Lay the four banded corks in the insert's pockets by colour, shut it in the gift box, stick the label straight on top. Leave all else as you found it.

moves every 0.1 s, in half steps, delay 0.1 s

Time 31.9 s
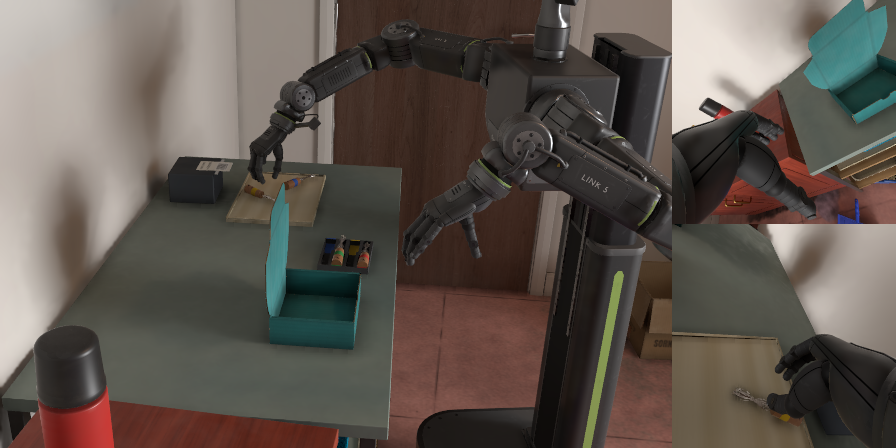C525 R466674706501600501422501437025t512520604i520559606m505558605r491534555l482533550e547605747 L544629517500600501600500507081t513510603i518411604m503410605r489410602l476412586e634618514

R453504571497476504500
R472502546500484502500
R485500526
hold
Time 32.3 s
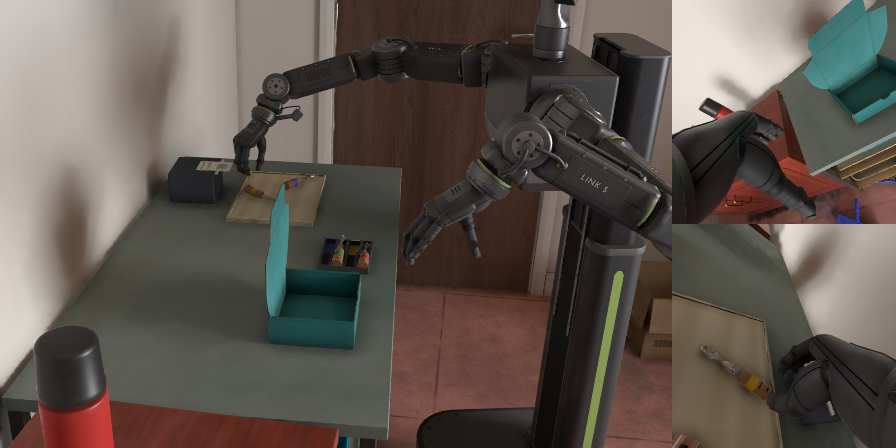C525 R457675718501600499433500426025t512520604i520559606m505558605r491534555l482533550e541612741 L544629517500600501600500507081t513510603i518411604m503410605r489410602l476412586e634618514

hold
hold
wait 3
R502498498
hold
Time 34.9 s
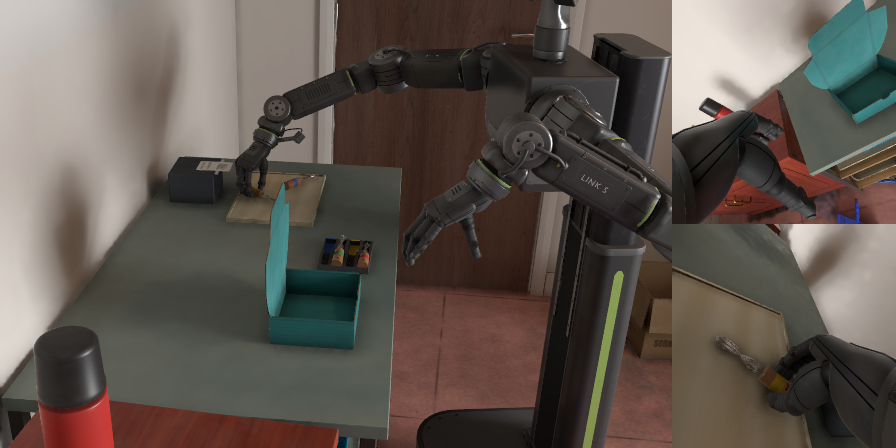C525 R458687714500600500434500425022t513523604i520556606m505557605r491534555l482533550e541617739 L544629517500600501600500507081t513510603i518411604m503410605r489410602l476412586e634619514

Rt500498500i500500499m500496500r500500501
Rt500503499i500498499m500500499
Rt501509498i499497499m500499499r500500498l500500498
Rt501510498i499495499l501500498
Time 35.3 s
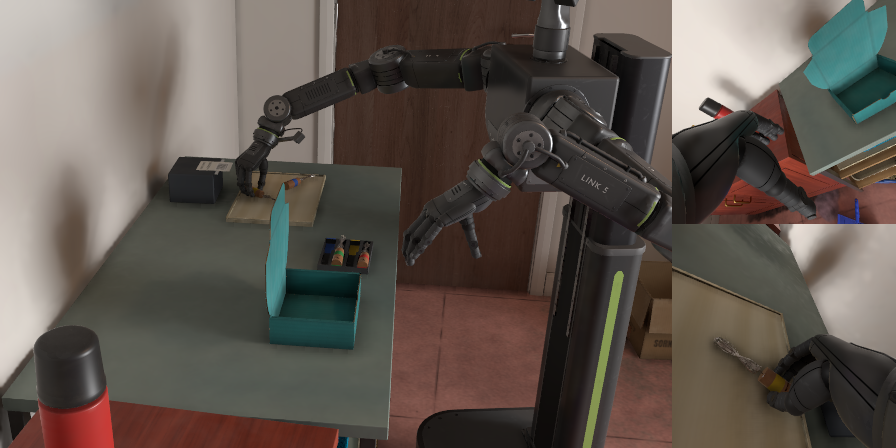C525 R458687714500600500434500425018t513523604i520553605m505554605r492534556l482533550e541617739 L544629517500600501600500507081t513510603i518411604m503410605r489410602l476412586e634619514

Rm500497499r500500497l501500498
Ri499494499m500496499l501500498
Rr500500498
Rr500500498l500500498
hold
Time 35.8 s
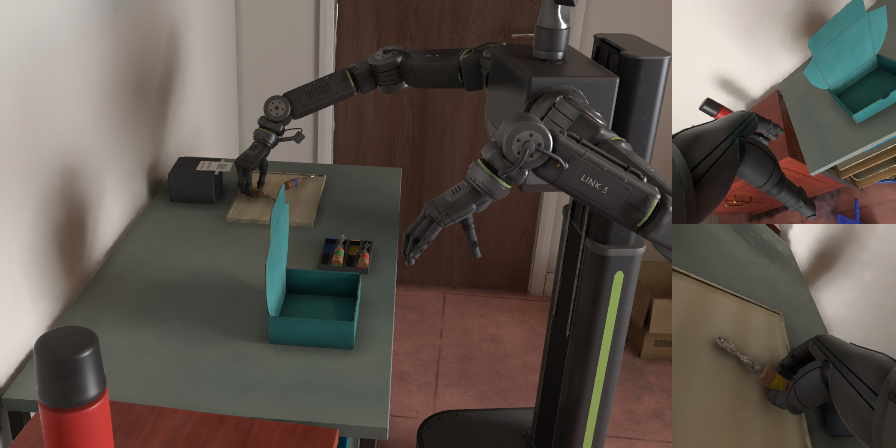C525 R458687714500600500434500425016t513525604i520553606m505554605r492534552l483533547e541617739 L544629517500600501600500507081t513510603i518411604m503410605r489410602l476412586e634619514

Rr500500498l500500498
hold
R504490499m500497499r500500498l500500498
R505472497
R515458484500506500500
R528454466500514500500r500501498l500501499
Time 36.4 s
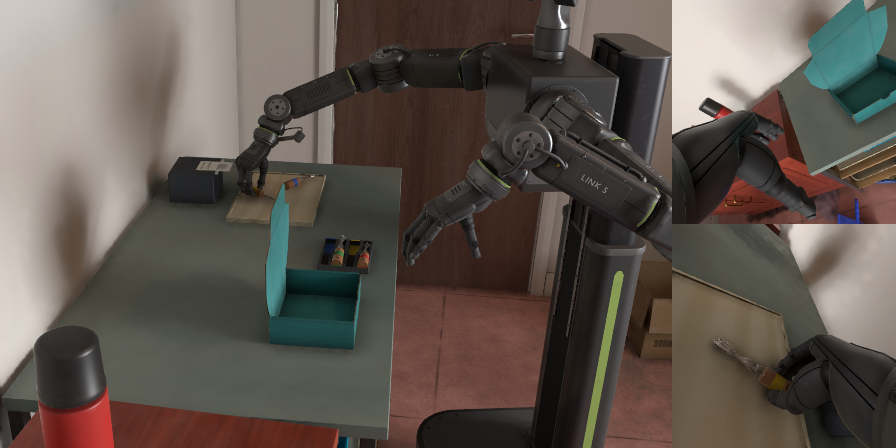C525 R459686713500600500434500425016t513525604i520553606m505554605r492534549l482533544e541616740 L544629517500600501600500507081t513510603i518411604m503410605r489410602l476412586e634619514

R549458442500524500500
R570464417500532500500e529426534 Le500500500
R584470403498536500500e526428527
R587476400496536499500r499501499l500501500e519442518
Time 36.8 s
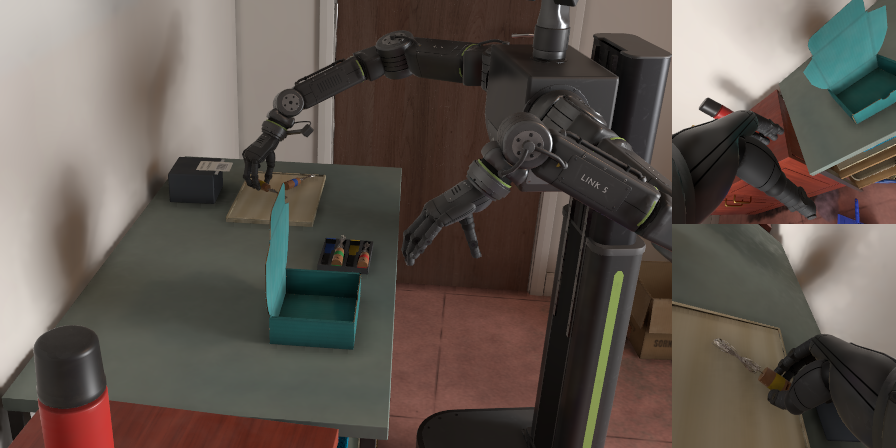C525 R464679706500600501426501433016t513525604i520553606m505554605r492534548l482534543e545608745 L544629517500600501600500507081t513510603i518411604m503410605r489410602l476412586e634619514

R579482409496534499500e512468510
R564488424496528499500
R551492440498524500500
R544494449498520500500
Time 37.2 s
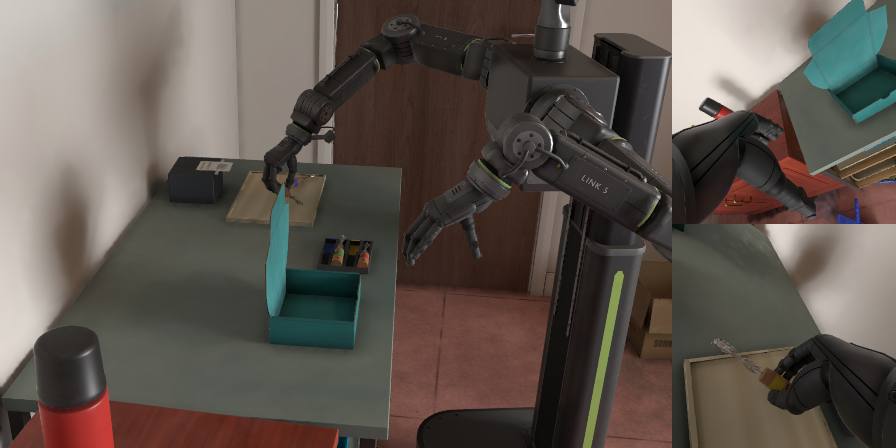C525 R477676691500600501415500448016t513525604i520553606m505554605r491535547l482535543e548601748 L544629517500600501600500507081t513510603i518411604m503410605r489410602l476412586e634619514

R547496443498522500500
R557496433498526500500
R564496424500530500500
R562498426500530502500
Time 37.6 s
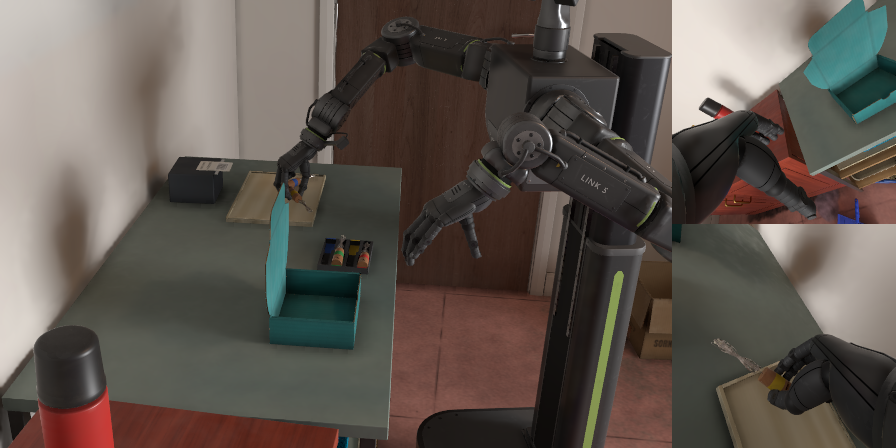C525 R485676682500600500409501459016t513525604i520553606m505554605r491535547l482535543e547602747 L544629517500600501600500507081t513510603i518411604m503410605r489410602l476412586e634619514

R554498435500526502500
R544500447498522502500e471508470
R544502449498520500500e469508468
R551506442498522500500e461510456
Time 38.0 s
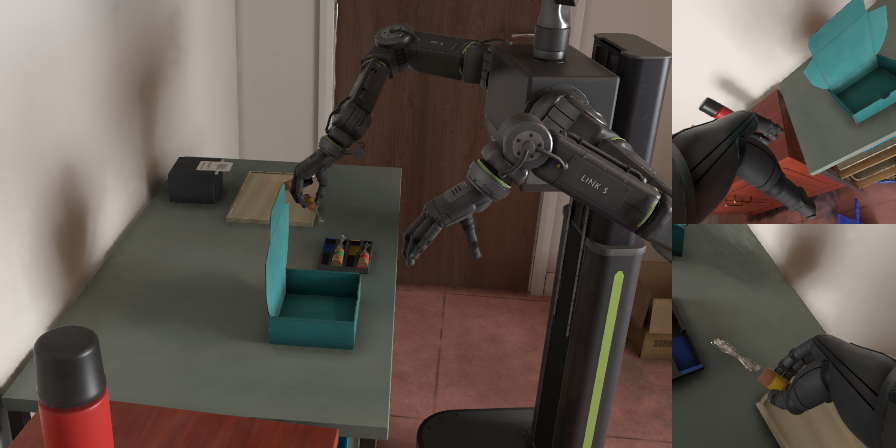C525 R494676671500600500404500473016t513525604i520553606m505554605r491535547l482535543e543605743 L544629517500600501600500507081t513510603i518411604m503410605r489410602l476412586e634619514

R564510426500528500500e446516436
R577514408500536500500e428514400
R583518401500538500500e421504374
R580518405500536500500e420468348
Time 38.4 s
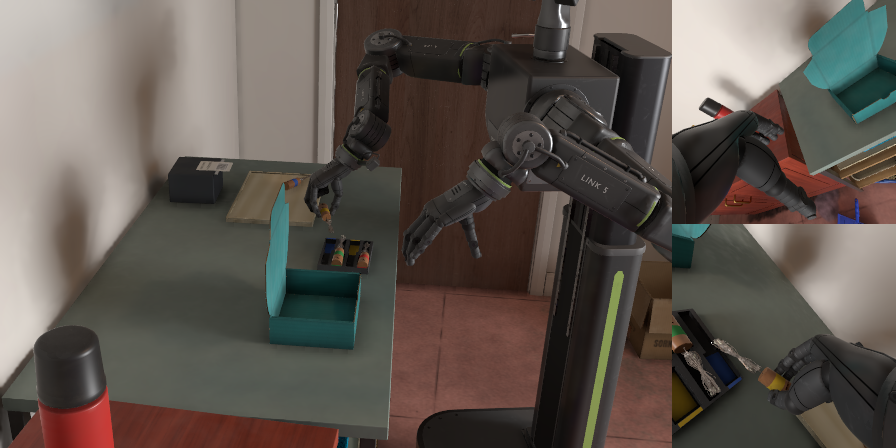C525 R503677659500600500401500488016t513525604i520553606m505554605r491535547l482535543e535607734 L544629517500600501600500507081t513510603i518411604m503410605r489410602l476412586e634619514

R567516422500530500500e434438344
R553512444500524500500e454432358
R535508466500516500500e475448400
Re490470443
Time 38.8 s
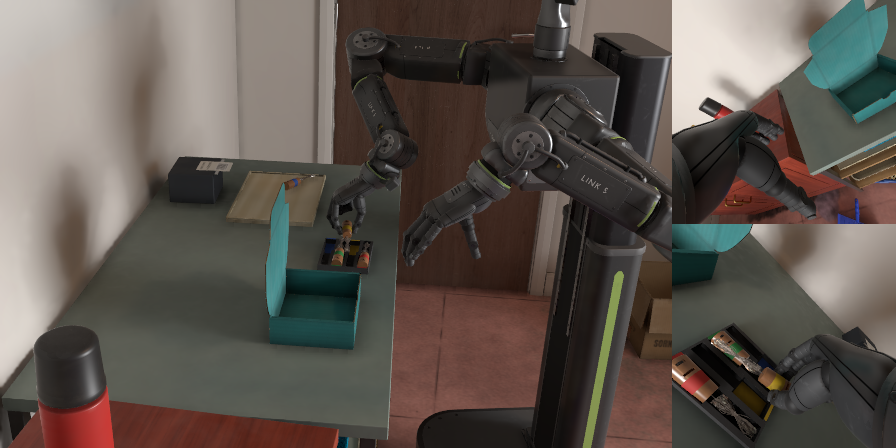C525 R514680645500600499400500506016t513525604i520553606m505554605r491535547l482535543e524601710 L544630517500600501600500507081t513510603i518411604m503410605r489410602l476412586e634619514

hold
R504500501
hold
hold
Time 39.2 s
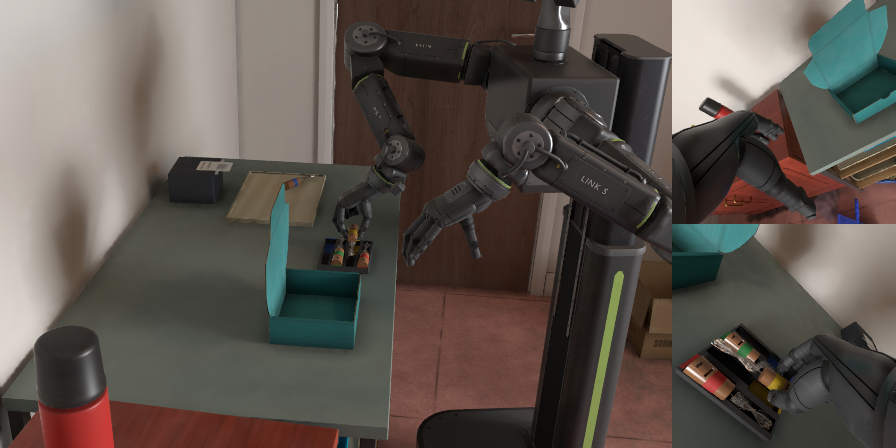C525 R516681643500600499400500510016t513525604i520553606m505554605r491535547l482535543e522597703 L544629517500600501600500507081t513510603i518411604m503410605r489410602l476412586e633619514

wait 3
R501500504502502500500
hold
hold
R502500502500500500500
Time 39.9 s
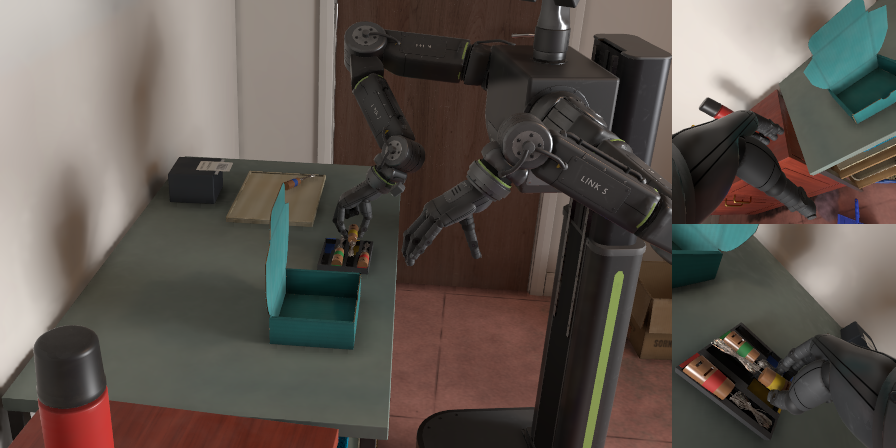C525 R516681643500600500401500510016t513525604i520553606m505554605r491535547l482535543e522597703 L544629517500600501600500507081t513510603i518411604m503410605r489410602l476412586e633619514

hold
hold
R502510498e497504491
R505520495498502500500e496504479
R505526495e495502473
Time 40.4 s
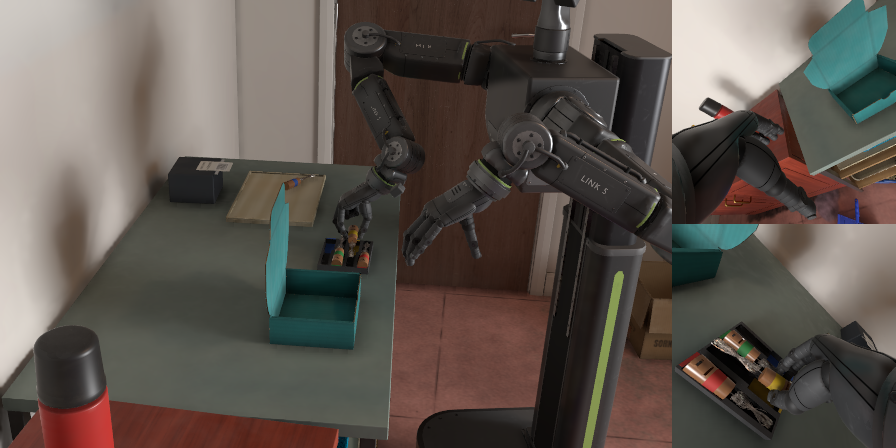C525 R516682643500600500401500510016t513525604i520553606m505554605r491535547l482535543e522597703 L544629517500600501600500507081t513510603i518411604m503410605r489410602l476412586e633619514

R505526497e496502475
R503518505e500498480
R503510509e500490486
R501502514e502482490
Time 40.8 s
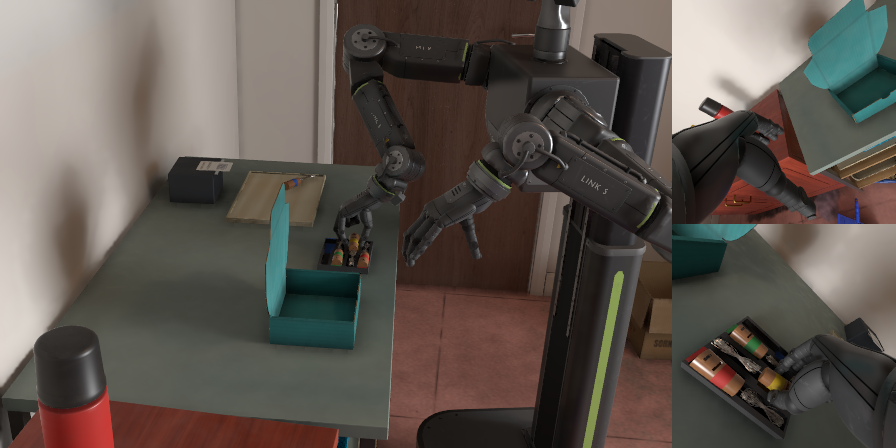C525 R517686643500600500401500511016t513525604i520553606m505554605r491535547l482535543e522598699 L544630517500600501600500507081t513510603i518411604m503410605r489410602l476412586e634619514

R503500515e502482490
Re501488492
hold
R501500504
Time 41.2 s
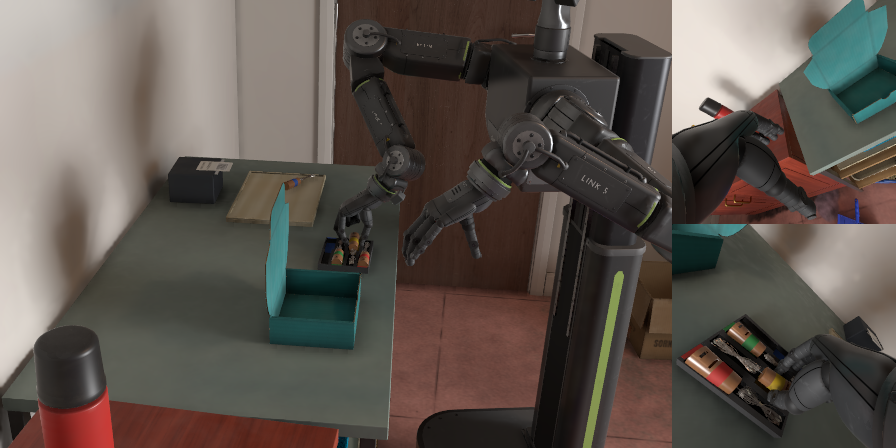C525 R517686644500600499401500511016t513525604i520553606m505554605r491535547l482535543e522595698 L544629517500600501600500507081t513510603i518411604m503410605r489410602l476412586e634619514

hold
hold
Rt500506499i500496499m500499500r500501500
Rt500502500i500499500r500501500
Rt500499500i500501500m500501500r500499500
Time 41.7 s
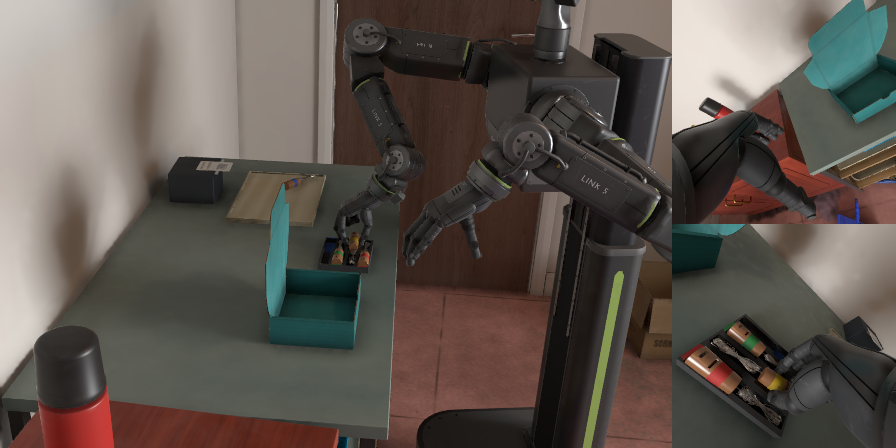C525 R517686644500600500401500511016t513524605i520553606m505554605r491536547l482535543e522594698 L544629517500600501600500507081t513510603i518411604m503410605r489410602l476412586e634619514

Ri500502500m500501500r500499500
Rt500499500i500503500m500502500
Rt500498500i500503500m500503500
Rt500497500i500504500m500504500
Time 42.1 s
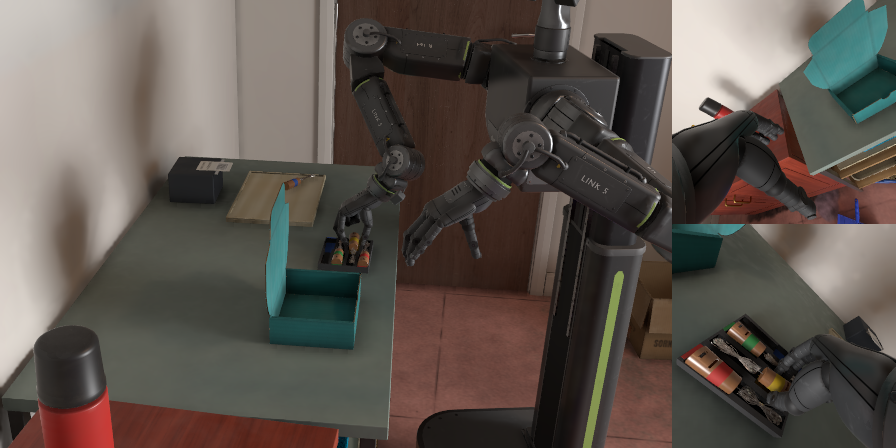C525 R517686644500600500401500511020t513523605i520554606m505556605r491535547l482535543e522594698 L544629517500600501600500507081t513510603i518411604m503410605r489410602l476412586e634619514

Ri499504500
Rt500499500i499504500
Ri500502500
R502496502i501500500
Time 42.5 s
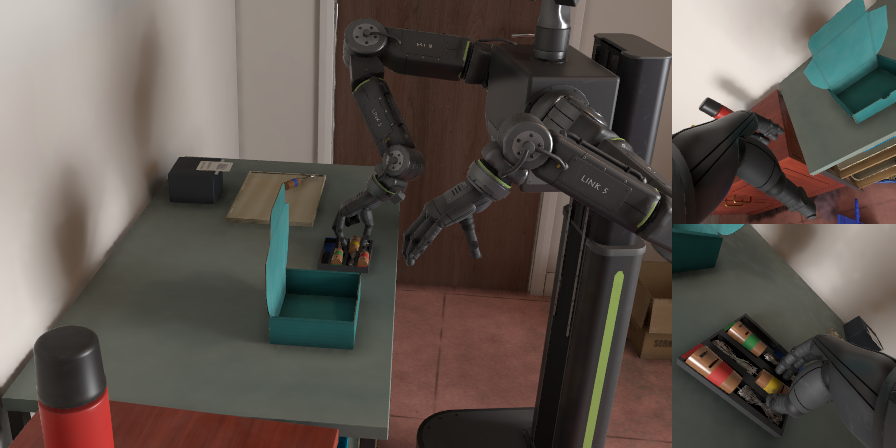C525 R517686645500600500401500511026t513520605i519559606m505559605r491535547l482535543e522595698 L544629517500600501600500507081t513510603i518411604m503410605r489410602l476412586e634619514

R501478504i500499500
R498460510
R490450531502504500500i500501500m500499500r500499502l500499503e513456531
R482448556504510501500r500499505e518448550
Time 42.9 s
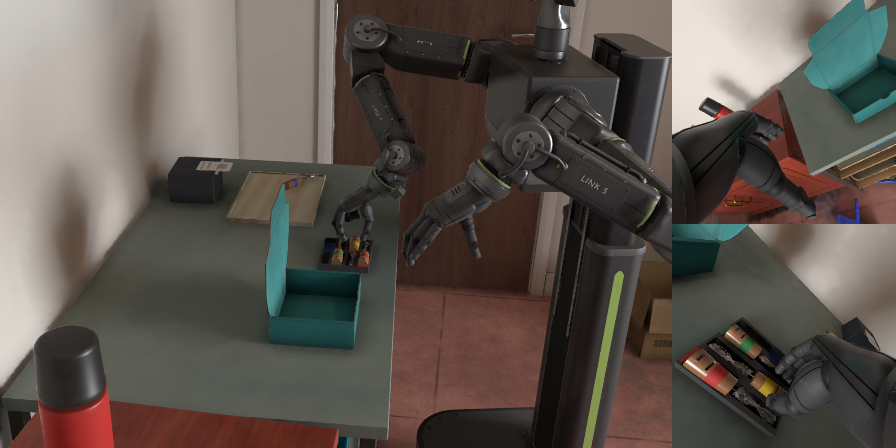C525 R517683645500600500401500511026t513520605i519558606m505559605r491535547l482535543e522593699 L544629517500600501600500507081t513510603i518411604m503410605r489410602l476412586e634619514

R470454590506516499500i501500500l501498503e527448576
R459462619508520499500l501499503e536454596
R456470630508520499500r500500502l501499503e544462605
R457476626508520499500l500500503e546470596
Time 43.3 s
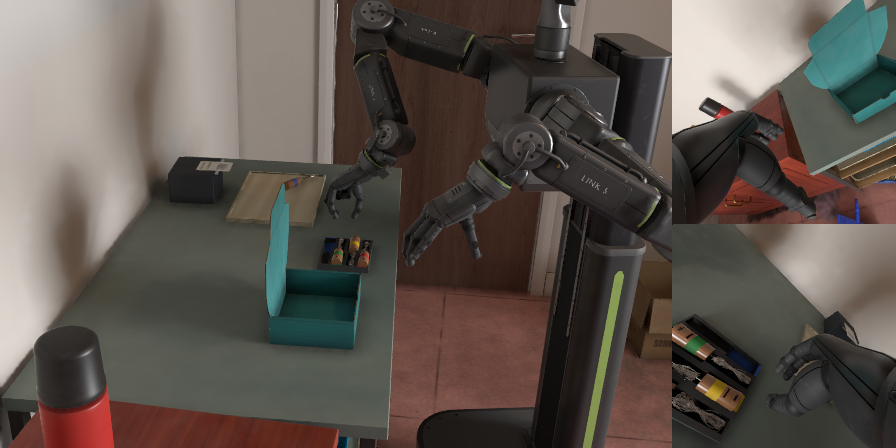C525 R511676660501600503402500519026t513520605i520559606m505558605r491534552l482533548e526585710 L544629517500600501600500507081t513510603i518411604m503410605r489410602l476412586e634619514

R465484607508518499500r500500502e540478574
R472490588506516499500r500500502
R477494573506512499500
R478496569504512499500e529506552
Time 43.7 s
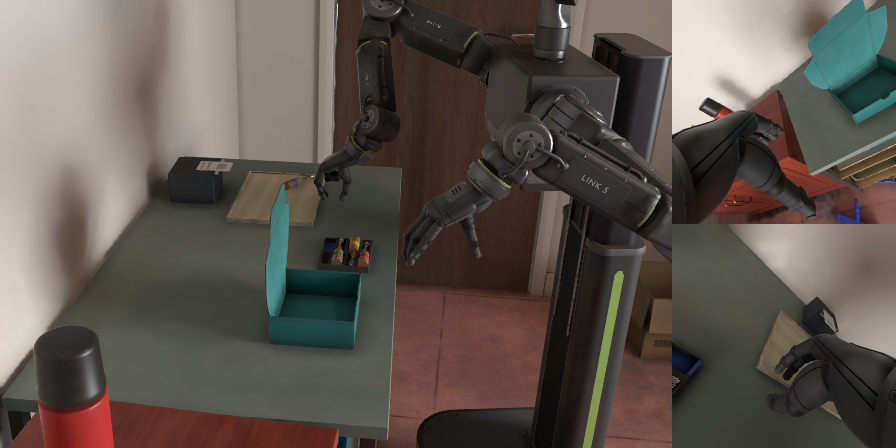C525 R506673677502600506404500529026t513520605i520558606m505558605r491534555l482533550e533580724 L544629517500600501600500507081t513510603i518411604m503410605r489410602l476412586e634619514

R471496582507512497500e537520566
R466496598507516497500e547534579
R465498604507516497500e551540580
R468500598506516499500e550542574
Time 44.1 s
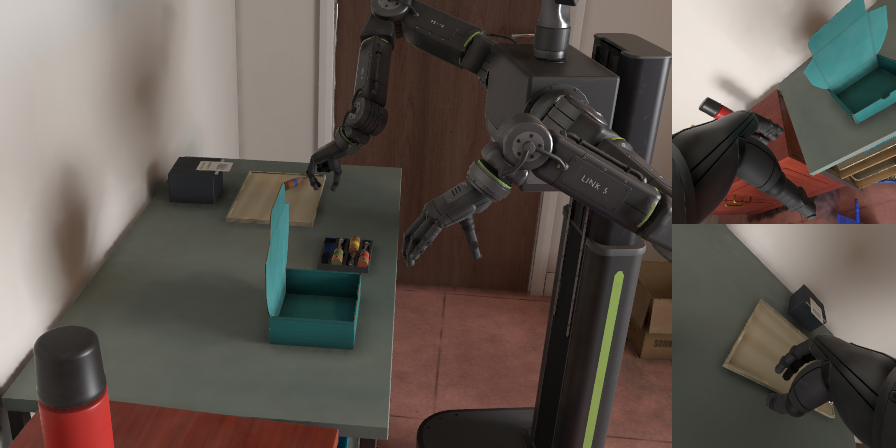C525 R501672690504599509407500535026t513520605i520558606m505558605r491534555l482533550e539583734 L544629517500600501600500507081t513510603i518411604m503410605r489410602l476412586e634619514

R473500581506514499500e539534554
R478500569506512499500e533532542
R477502571504512499500e534530539
R470502586506514499500e537538541
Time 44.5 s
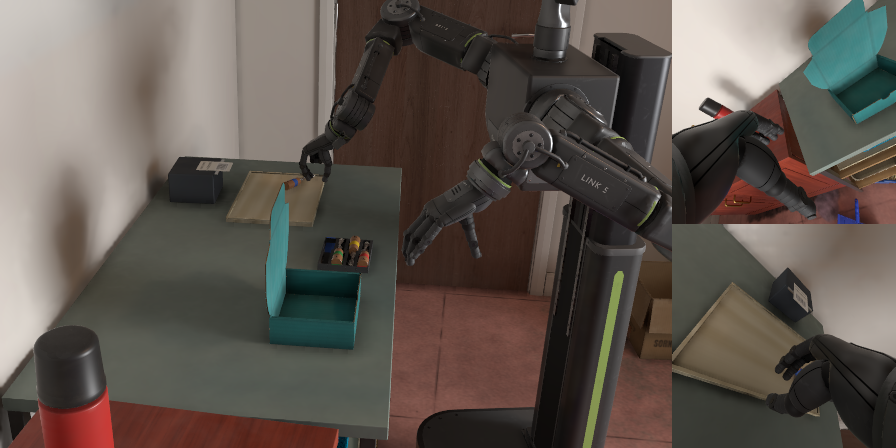C525 R496673703506599512409500542026t513520605i520558606m505558605r491534555l482533550e546589744 L544629517500600501600500507081t513510603i518411604m503410605r489410602l476412586e634619514

R462504611507518497500e543534542
R457508628509520497500e538534535
R456508630507520497500e534532528
R461506617507518497500
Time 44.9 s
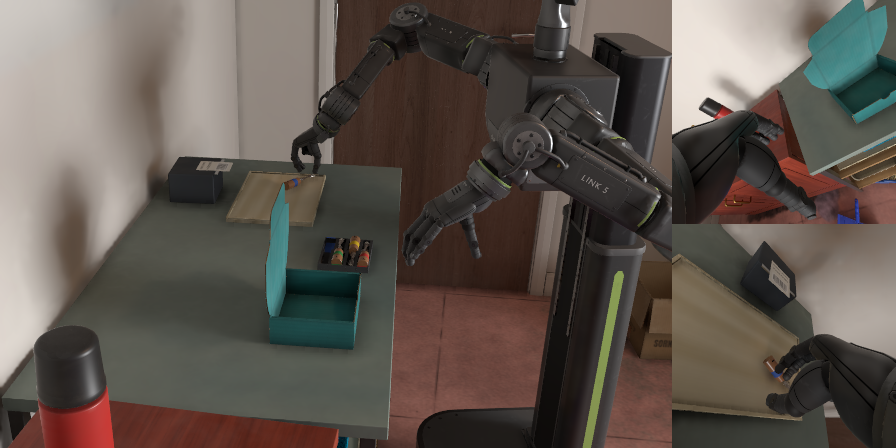C525 R490674720509599514414501551026t513520605i520558606m505558605r491534555l482533550e552594750 L544629517500600501600500507081t513510603i518411604m503410605r489410602l476412586e634619514

R469504594507514497500
R478504569506512499500
R486502542
hold
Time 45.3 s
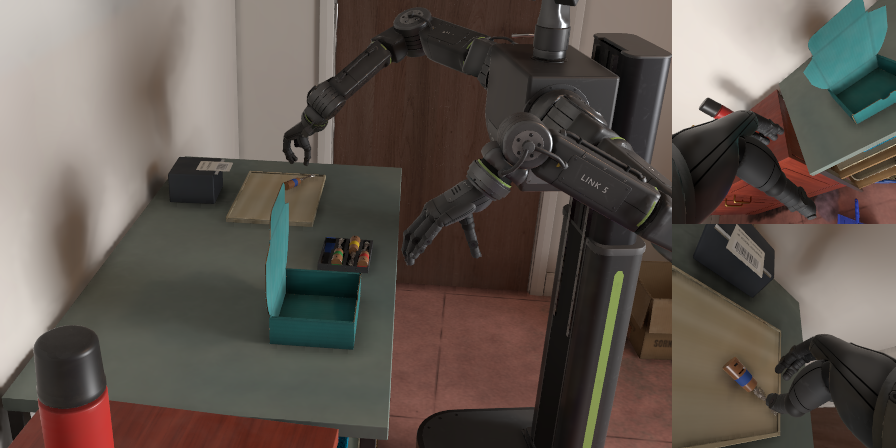C525 R485675735512598516418500558026t513520605i520558606m505558605r491534555l482533550e555597753 L544629517500600501600500507081t513510603i518411604m503410605r489410602l476412586e634619514

hold
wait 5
R502498498
hold
hold
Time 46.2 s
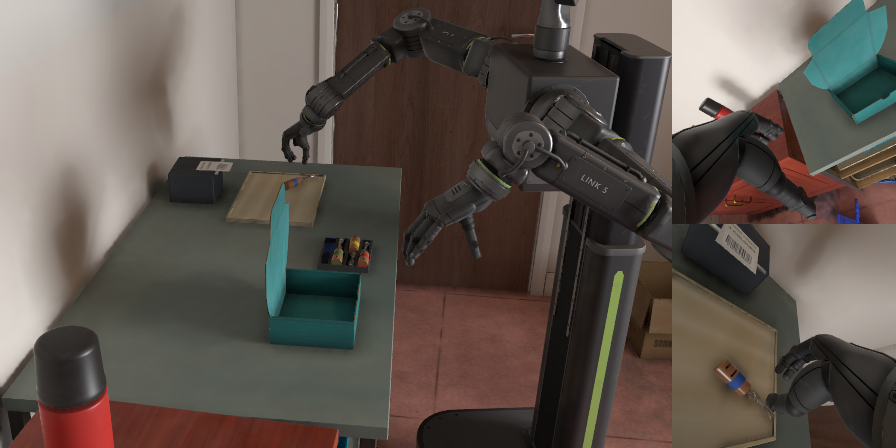C525 R484675737512598517419500559026t513520605i520558606m505558605r491534555l482533550e555598753 L544629517500600501600500507081t513510603i518411604m503410605r489410602l476412586e634619514

hold
R497508491t500498500i500502500m500502500
R493516481t500496500i500504500m500504500
R488530467498500500500
R483538458
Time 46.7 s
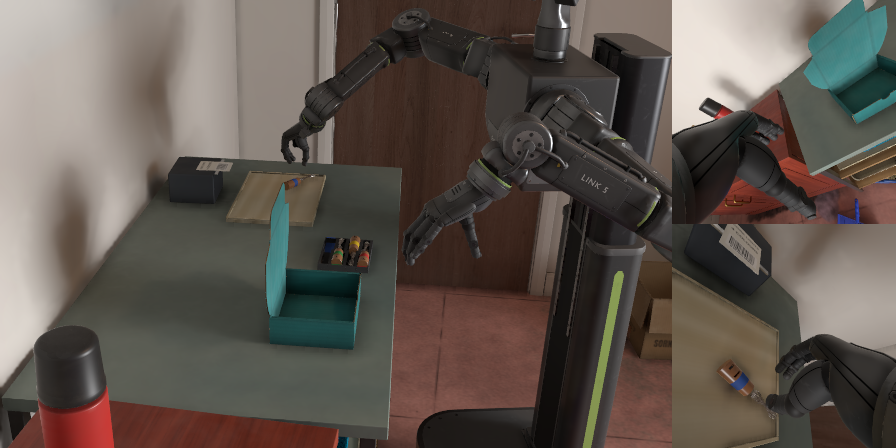C525 R484676735512598517419500559029t512518605i520560606m505560605r491534555l482533550e554598752 L544629517500600501600500507081t513510603i518411604m503410605r489410602l476412586e634619514

R483546460
R488546467
R493542481
R497534491
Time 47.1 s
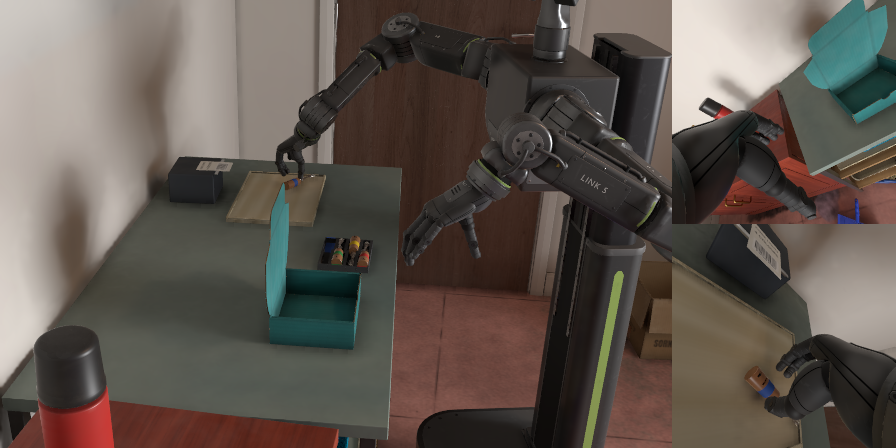C525 R481682729512598517419500559033t512516605i520562606m505562605r491534555l482533550e547600747 L544629517500600501600500507081t513510603i518411604m503410605r489410602l476412586e634619514

R500522498
hold
R502504500
hold
